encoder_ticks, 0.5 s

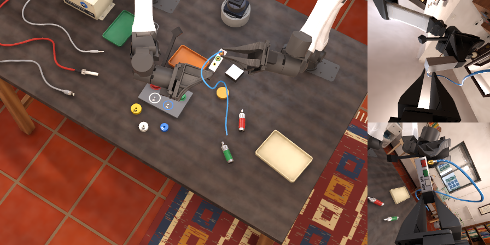R joints 28 29 78 -5 18 98, 406 84 309, -18 98 -7, 32 12 94, 21. L joints 7 -19 140 -68 36 53, 346 107 348, 37 -86 35, 91 25 -34, 18. Camera 1154 408 1799, -36 -19 -91, -45 89 -1
2368,2379,2937,1988,2257,3167,21,2123,1830,3638,1276,2453,2651,18

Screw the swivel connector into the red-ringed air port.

2368,2254,3058,2047,2418,3126,11,2182,1715,3490,1835,2590,2388,23
